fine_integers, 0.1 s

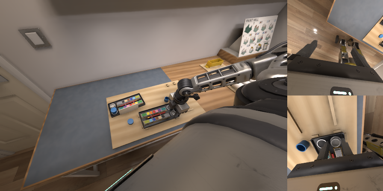R 244 -356 33, 0 0 -100, -97 25 0, 39. L 300 300 321, 0 0 -100, 0 -100 0, 110. Base. Head -34 50. Camera 104 -43 534, 53 -36 -77, -56 -83 0
24403,-35563,3338,-19171,24862,-55,3861,29994,29992,32089,31416,11,15,11000,0,0,0,-5983,8724

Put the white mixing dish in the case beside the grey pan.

24325,-35554,3318,-19167,24882,-17,4378,29987,29996,32099,31415,11,15,11000,-11,1,-1,-5976,8723
